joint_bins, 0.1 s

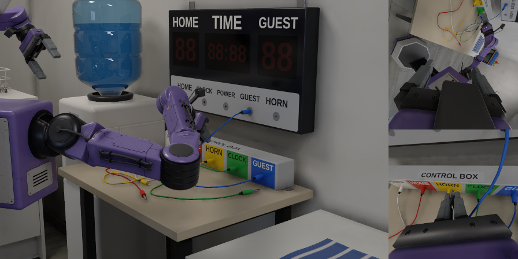R joints 151 103 43 126 27 86 22, 513 -464 931, 72 -26 -64, -34 -94 0, 11. L joints 156 21 35 78 46 -103 42, 464 60 1150, -22 -67 -71, -19 -69 70, 94. Torso joints 602. Camera -1030 -910 1305, 93 29 -21, 30 -95 0

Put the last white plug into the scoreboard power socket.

129 109 127 117 135 129 140 1 128 128 128 128 128 128 128 255 128
